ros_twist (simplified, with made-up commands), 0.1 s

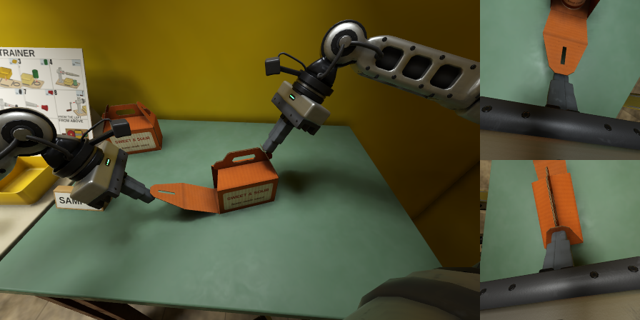R 387 -226 946, 7 49 -87, 99 -14 0, 0. L 424 41 872, -7 -49 -87, -99 13 0, 0. Base. Head -24 42. Camera 116 -34 1197, 68 -30 -67, -41 -91 0

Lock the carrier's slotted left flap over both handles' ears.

right_twist: {linear: {x: 0.000, y: 0.000, z: 0.000}, angular: {x: 0.00, y: 0.00, z: 0.00}}
right_gripper: {position: 0.000}
left_twist: {linear: {x: -0.011, y: -0.080, z: 0.108}, angular: {x: 0.00, y: 0.00, z: 0.00}}
left_gripper: {position: 0.000}
cmd_vel: {linear: {x: 0.000, y: 0.000}, angular: {z: 0.00}}
head: {pan: 0.00, tilt: 0.00}
